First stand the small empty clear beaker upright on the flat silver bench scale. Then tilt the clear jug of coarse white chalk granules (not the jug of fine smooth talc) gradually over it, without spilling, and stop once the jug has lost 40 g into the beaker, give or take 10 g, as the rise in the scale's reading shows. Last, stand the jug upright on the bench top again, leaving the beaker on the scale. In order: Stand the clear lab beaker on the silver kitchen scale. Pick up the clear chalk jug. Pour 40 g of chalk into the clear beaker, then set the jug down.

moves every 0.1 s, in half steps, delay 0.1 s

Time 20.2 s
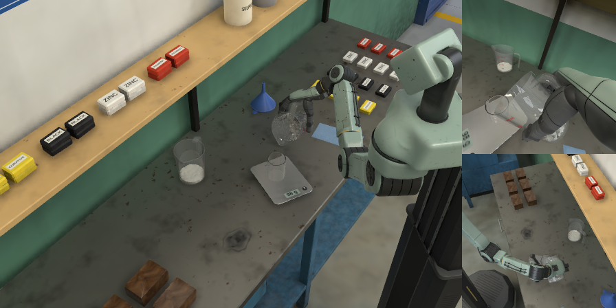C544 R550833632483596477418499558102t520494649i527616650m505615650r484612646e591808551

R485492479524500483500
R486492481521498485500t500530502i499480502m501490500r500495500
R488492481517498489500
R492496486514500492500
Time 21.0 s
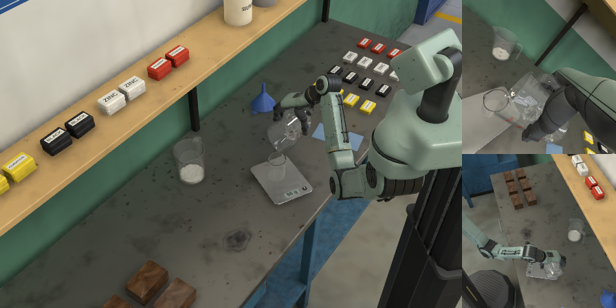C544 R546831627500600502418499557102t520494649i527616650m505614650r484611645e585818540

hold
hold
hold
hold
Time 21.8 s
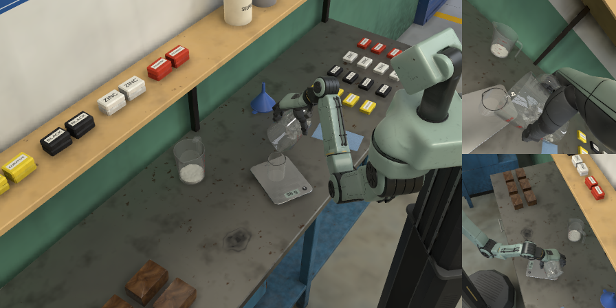C544 R545830625507599511418499557102t520494649i527616650m505614650r484611645e582822534

R489494483516498488500
R493496488514498492500
R493494493510500494500
R495492491507500493500
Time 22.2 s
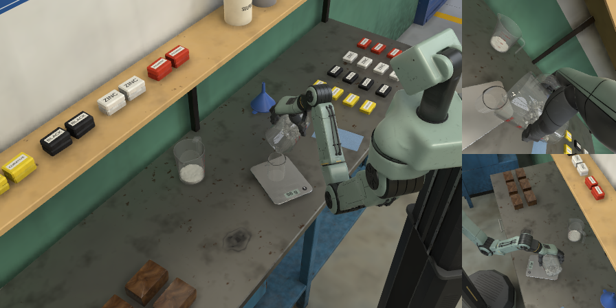C544 R543829623514597522418499557102t520494649i527616650m505614650r484611645e580824530

R495494491506500494500
R496498493505500497500t499531502r501495500
R494496490
R493496488502500499500
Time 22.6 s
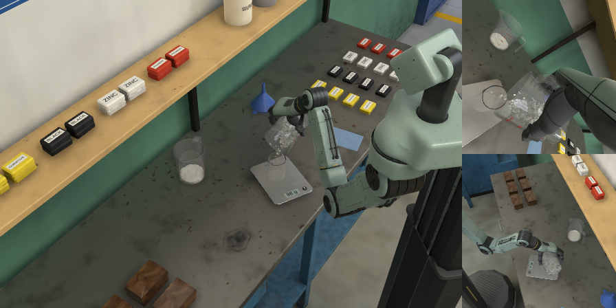C544 R542829622517595527418499557102t520494649i527616650m505614650r484611645e579826528

R501498502
R511498514502500499500
R501496502503500498500
R489496483
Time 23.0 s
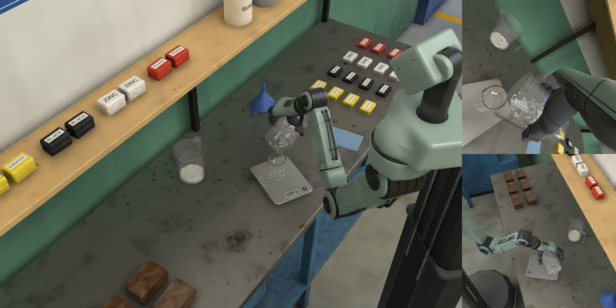C544 R543828622518594528418499557102t520493649i527615650m505614650r484611645e579826528

R496498493
R509498511503500498500
R507496507
R497498495
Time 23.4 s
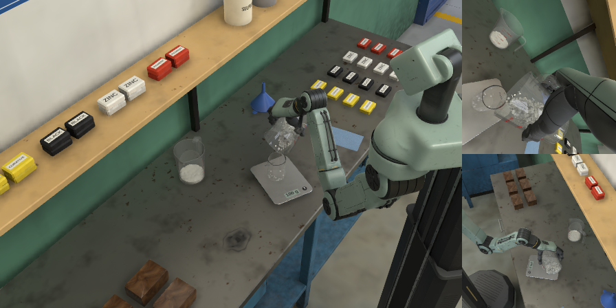C544 R543828622520593530418499557102t520493649i527615650m505614650r484611645e579826527

R494498490
R496498493502500499500
hold
R500498500t498530501i500482501r500496501
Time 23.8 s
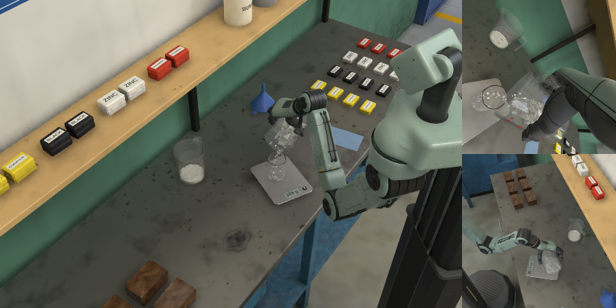C544 R542828621520593530418499557102t520493649i527615650m505614650r484611645e578826526

hold
hold
hold
hold
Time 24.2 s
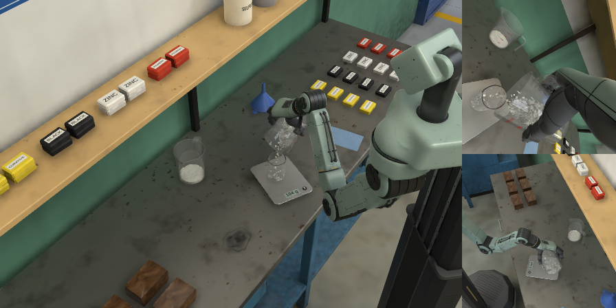C544 R542828621520593530418499557102t519493648i527615650m505614650r484611646e578826526

hold
hold
hold
hold
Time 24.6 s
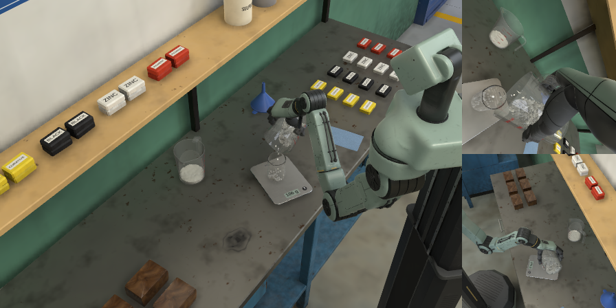C544 R542828621520593530418499557102t519493648i527615650m505614650r484611646e578826526

Rt500531502r500497500
hold
hold
hold
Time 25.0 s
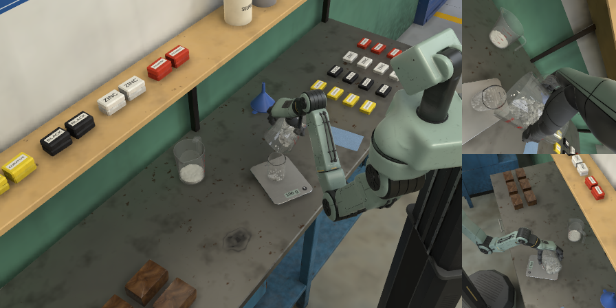C544 R542828621520593530418499557102t519493648i527615650m505614650r484611646e578826526

hold
R495498491
R493498488
R503498501
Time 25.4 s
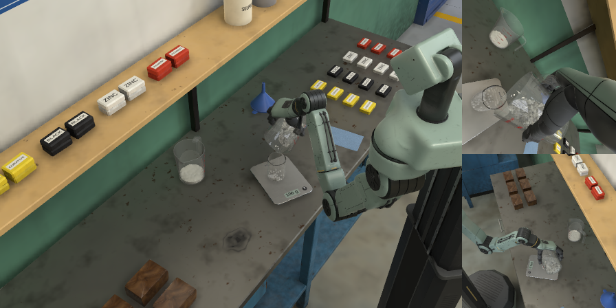C544 R541828620520593530418499557102t519493648i527615650m505614650r484611646e578827525

R512496516502500499500
R502496503
R489498483502500499500
R496498493t501530502i499482502m500491500
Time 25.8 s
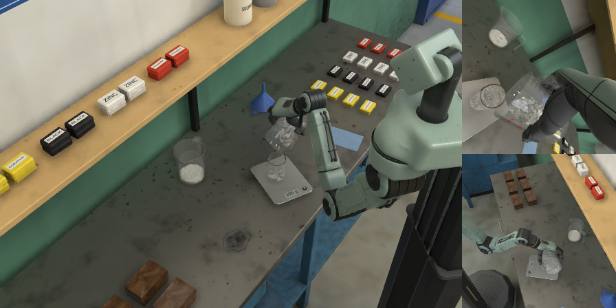C544 R542828620520593531418499557102t519493648i527615650m506614650r484611646e578827525

R509496511
R505496509502500499500
R497500495
hold
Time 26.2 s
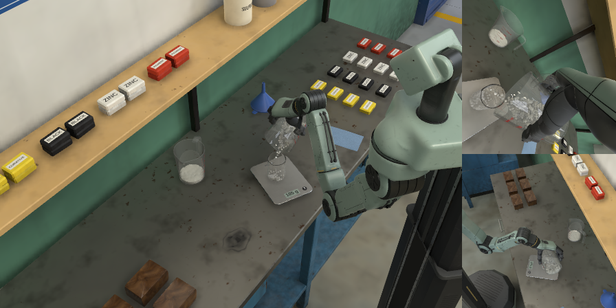C544 R542827621521592532418499557102t520493648i527615650m505614650r484611646e578827526

hold
R498496497
hold
hold
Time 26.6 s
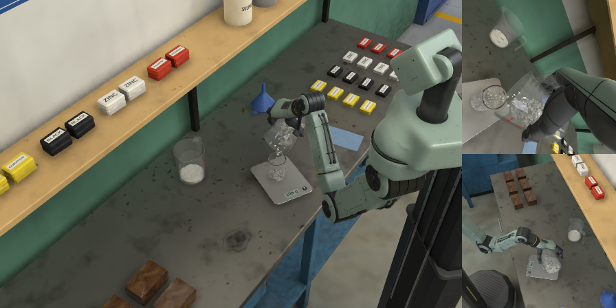C544 R541827620521592532418499557102t520493648i527615650m505614650r484611646e578827525

hold
hold
hold
hold
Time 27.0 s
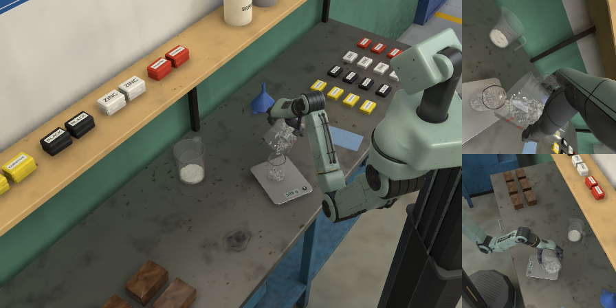C544 R541827620521592532418499557102t520493648i527615650m505614650r484611646e578827525

R496498493
R494498490501500497500
R501498502
R512498516502500499500
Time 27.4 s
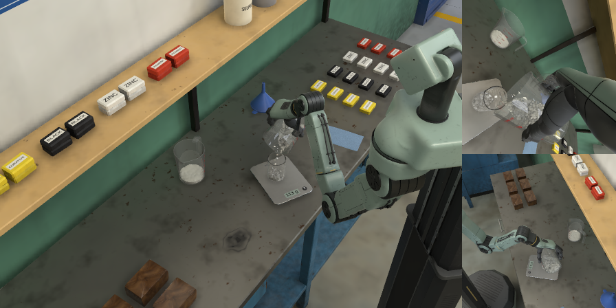C544 R541827619522592532418500557102t520493648i527615650m505614650r484611646e577827525

R504498502
R491498485
R496498493502500499500
R509496511
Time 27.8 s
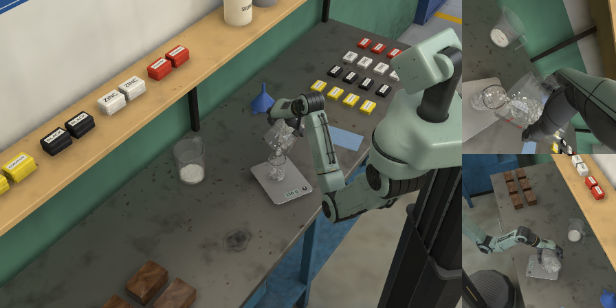C544 R541827619522592532418499557102t520493648i527615650m505614650r484611646e578827524

R508498509
R498498497
R494498490502500499500
R496498493
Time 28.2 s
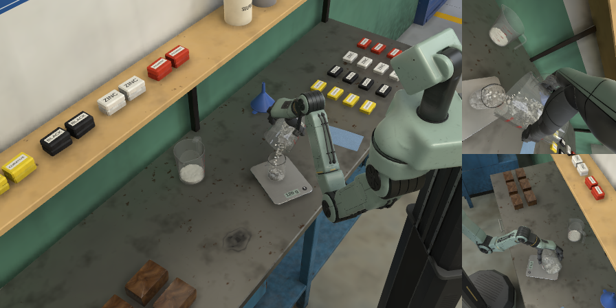C544 R542827620522592533418499557102t520493648i527615650m505614650r484611646e578827525

hold
hold
hold
hold
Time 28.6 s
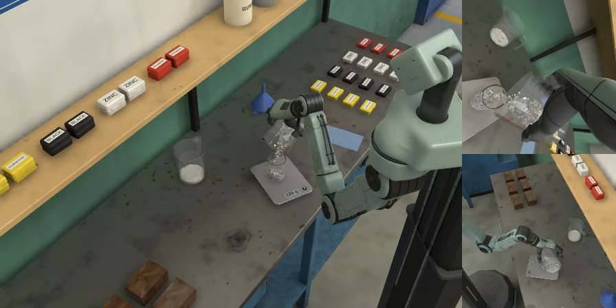C544 R541827620523591534418499557102t520493648i527615650m505614650r484611646e578827524

hold
hold
Rt499530502r501496500
hold
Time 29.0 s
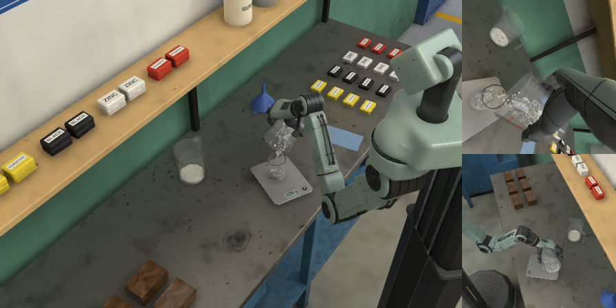C544 R541827620523591534418499557102t520493648i527615650m505614650r484611646e578827524

R501498502498500501500
R505502509490500506500
R510506513485502509500
R511506514486502511500
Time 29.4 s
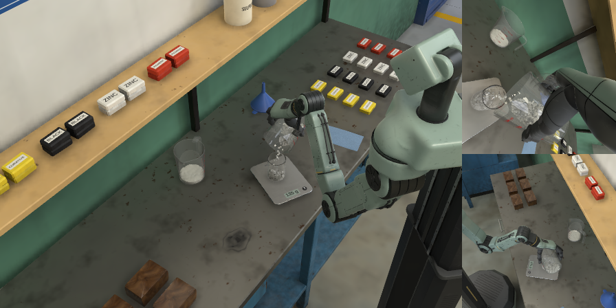C544 R542828621520594529418500557102t520493648i527615650m505614650r485611646e578826527

R508506514487500510500
R505502509491500505500
R503500501497500502500
hold
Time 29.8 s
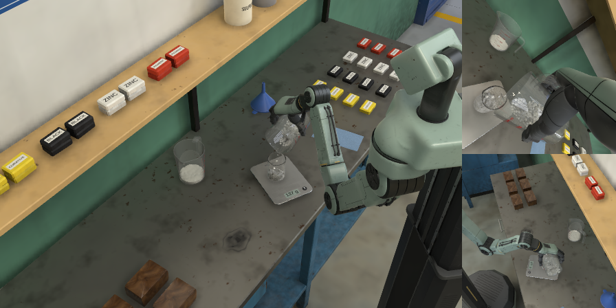C544 R543829623515597521418500558102t520493648i527615650m505614650r485611646e580824530

hold
hold
hold
R500498500
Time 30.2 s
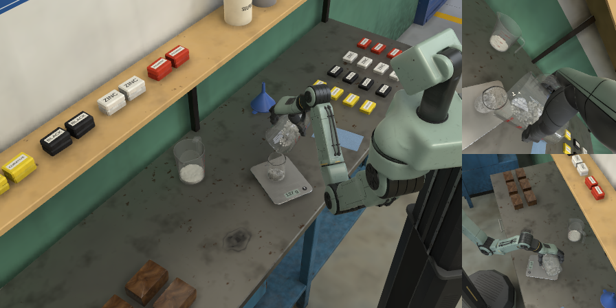C544 R543829623514597521418499558102t520493648i527615650m505614650r485611646e580824530

hold
hold
hold
R503500505495500503500
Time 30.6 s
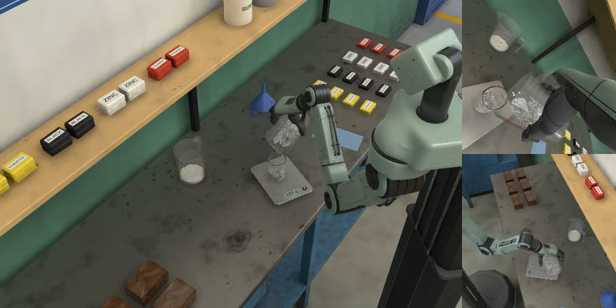C544 R543829623514597521418499558102t520493648i527615650m505614650r485611646e580824530

R508504509490500506500
R511506514484500512500
R514508519479500515500
R517508524474500519500
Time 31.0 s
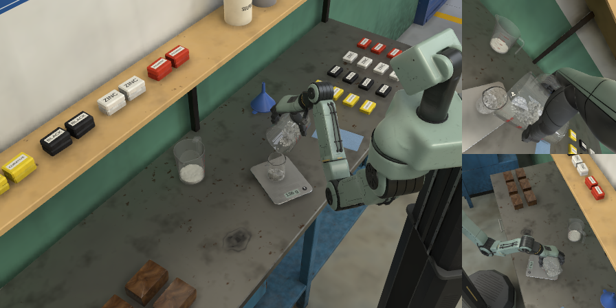C544 R545831625508599512418499558102t520493648i527615650m505614650r485611646e583821536

R519506526470500521500
R519504526471500522500
R519502526471500522500
R520502525470500521500
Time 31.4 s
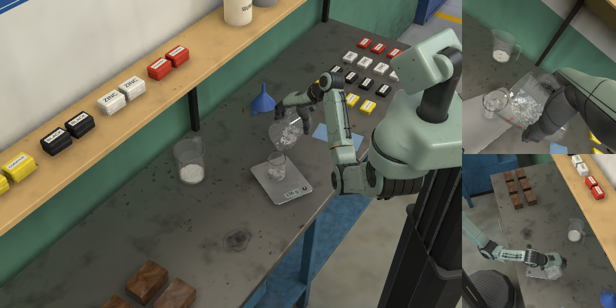C544 R547833629494600492418499557102t520493648i527615650m505614650r485611646e587815544

R520502525472500520500
R515502521472502520500
R506498510472502520500
R489488486472500520500
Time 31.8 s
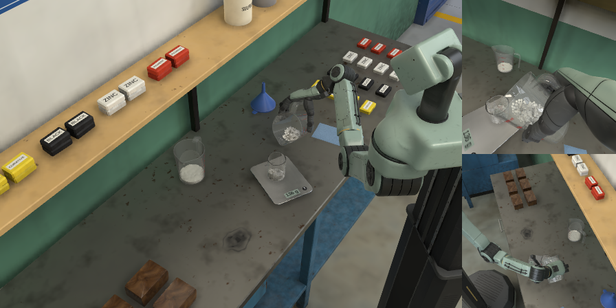C544 R551833634479593470418500557102t519493648i527615650m505614650r485611646e592805554

R470478460472498520500
R456470440474498516500
R448468427476498515500
R443466423478498514500
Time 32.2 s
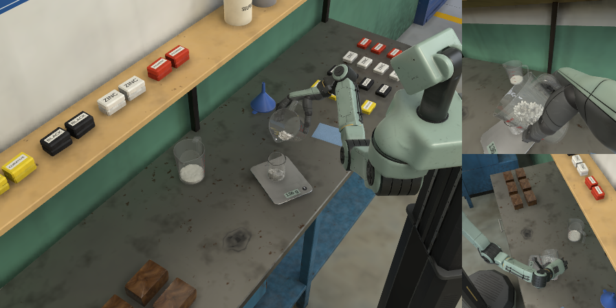C544 R543828623465579450417500556102t519493648i527615650m505614650r485611646e592805554

R444466424478498514500
R444466424476498515500
R445470423476498515500
R442472421476498515500
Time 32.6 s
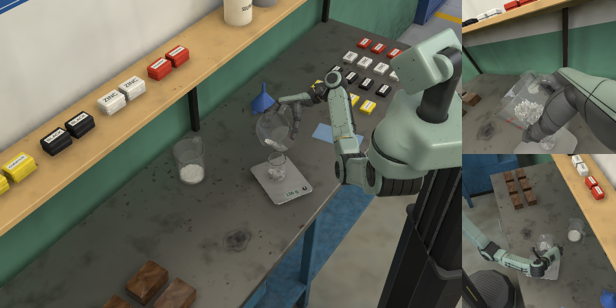C544 R532821608459567438417500556102t519493648i527615650m505614650r485611646e589812548

R442476421478498514500
R441484419480498513500
R440492417480498513500
R440498417481498512500
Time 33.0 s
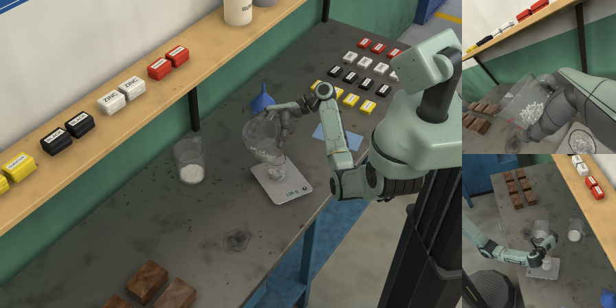C544 R518815590454553428416501554102t519493648i527615650m505614650r485611646e584820538

R440506417483498511500
R441514416486498511500
R442520418487500510500
R442528421488500507500t502530502r499496500
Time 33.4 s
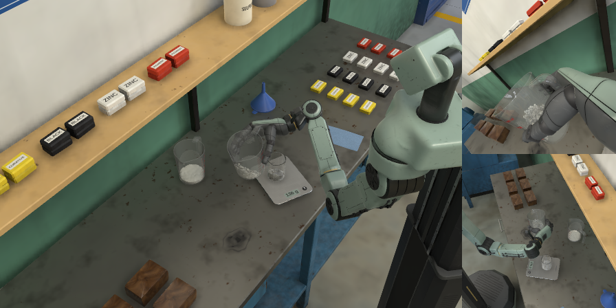C544 R503816569451538421415500553102t519493648i527615651m505614650r485611646e580829521

R442534421490498506500
R442536421491500505500
R444538421491500505500
R444538421491500505500
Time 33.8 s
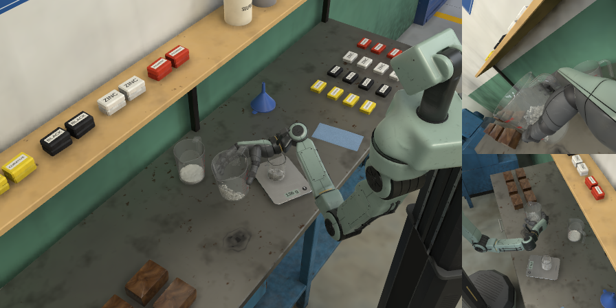C544 R489824552450530419415501552102t519493648i526615650m505614650r484611645e579835507

R444538421491500505500
R443538423491500505500
R444538424493500504500
R444542424493500504500
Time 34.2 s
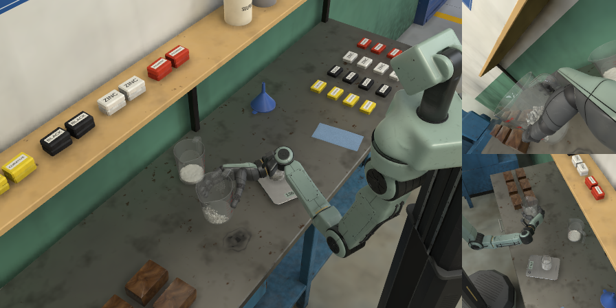C544 R476832534450523416414501551102t519493648i526615650m505614650r484611645e580837496

R443548427493502504500
R445556438494502506500
R447568448495500503500
R453578470497500502500
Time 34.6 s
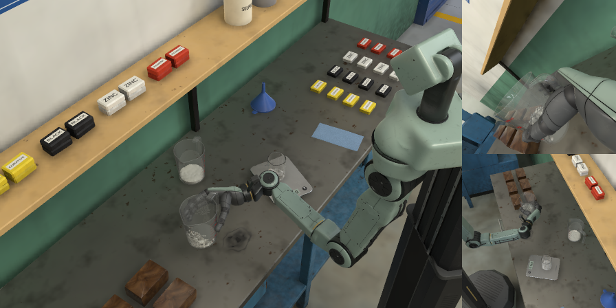C544 R464843519450517415414500551102t519493648i526615650m505614650r484611645e579838491

R463584493
R472578503
R480562505
R490546504
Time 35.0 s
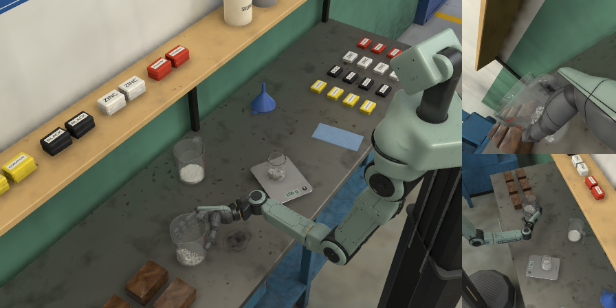C544 R456859516450515415414500551102t519493648i526615650m505614650r484611645e574837494

R497530502
R500516500
hold
hold
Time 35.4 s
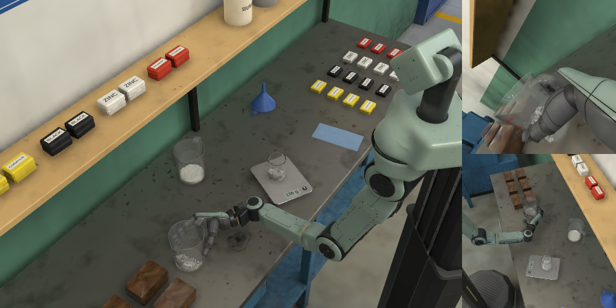C544 R455866517450515415414500551102t519493648i526615650m505614650r484611645e572836496

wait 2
Rt500522502i500486501m500494500r501497500
Rt500507501i500495501m500498500r500499500
Rt500499500i500501500m500501500r500501500
hold
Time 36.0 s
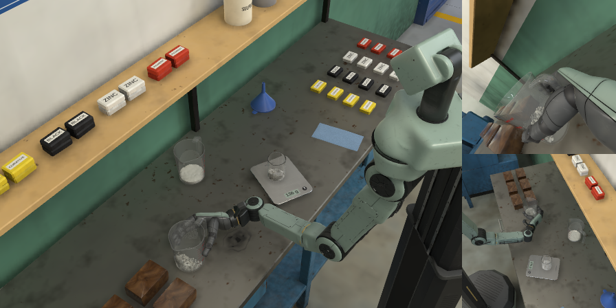C544 R455866517449516415414500551105t519491648i526616650m505614650r484611645e572836496

Ri500501500m500501500r500501500
Rt500500501i500501500m500501500r500502500
Rt500499500i500503500m500503500r500503500
Rt501495499i500506499m500509500r500509500
Rt501492497i500510497m500512498r500515499
Rt500490496i501511495m500513496r500516497
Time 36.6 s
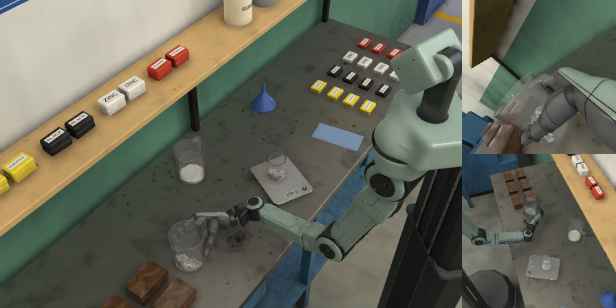C544 R455866517450516415414500551112t519489648i526620650m505619650r484616646e572836496

Rt500494497r500511497
Rt500498498i501504498
R501500502r500502499
R506496510
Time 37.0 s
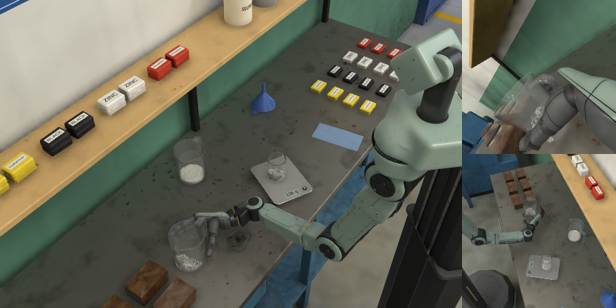C544 R455866517449516415414500551115t520480644i527631645m505631647r484632643e572836496

R514492522m501500500
R520486537
R528480549
R535470561
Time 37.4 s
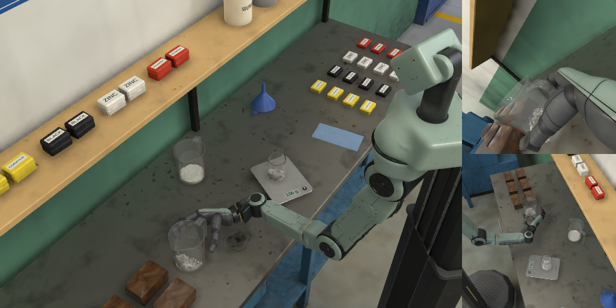C544 R459864523449516415414500551115t520481644i528631646m505631646r483632642e573836499

R538462566
R535458561
R531456554
R526462545
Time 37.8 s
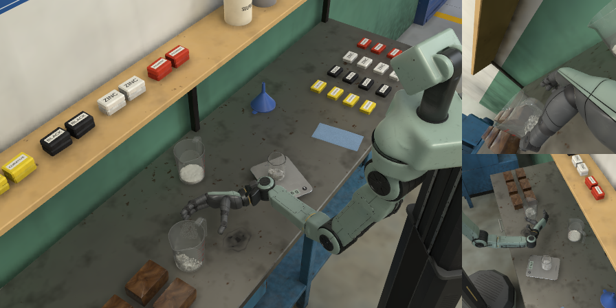C544 R466857535449516415414500552115t520481644i528631646m505631646r483632642e574835503

R520468537
R514478527
R509484515
R505492509
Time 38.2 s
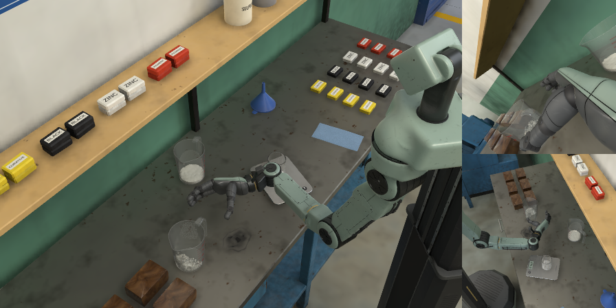C544 R471850544449516415414500551115t520481644i528631646m505631646r484632642e574834507

hold
hold
hold
hold
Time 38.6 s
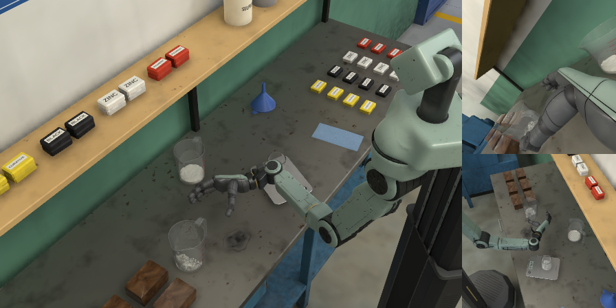C544 R472849545449516415414500551115t520481644i528631646m505631646r484632642e574834507

hold
hold
hold
hold
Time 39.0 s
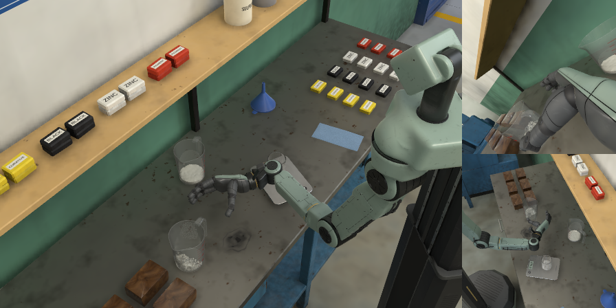C544 R472849545449516415414500551115t520481644i528631646m505631646r484632642e574834507

hold
hold
hold
hold
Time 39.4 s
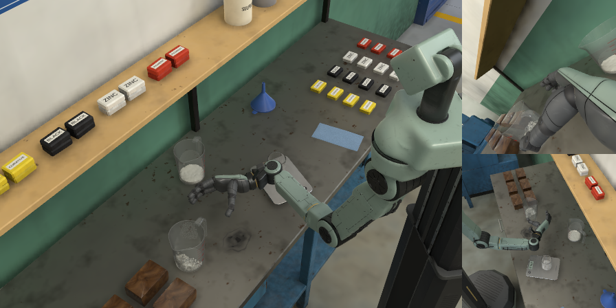C544 R472849545449516415414500551115t520481644i528631646m505631646r484632642e574834507

done
